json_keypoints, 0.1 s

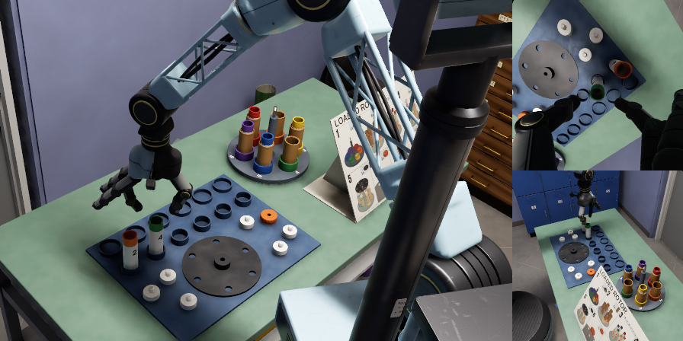R 599 386 1033, -1 -1 -100, 28 96 -1, 60, tips 0 -43 175, 30 125 156, 0 41 178, -30 122 159. Camera -465 525 2007, 74 -26 -62, -25 -96 10
{"arm": {"points": [600.0, 386.8, 1152.6, 587.8, 347.7, 1032.9, 610.5, 424.7, 1032.3], "thumb": [0.0, -42.8, 175.4], "index": [30.3, 125.1, 156.5], "middle": [0.0, 40.8, 178.1], "ring": [-30.3, 122.4, 159.1]}}

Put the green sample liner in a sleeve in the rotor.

{"arm": {"points": [600.4, 386.1, 1150.2, 588.3, 346.9, 1030.4, 611.2, 424.6, 1030.0], "thumb": [0.0, -43.7, 175.4], "index": [30.3, 124.7, 156.8], "middle": [0.0, 41.0, 178.1], "ring": [-30.3, 125.6, 155.9]}}
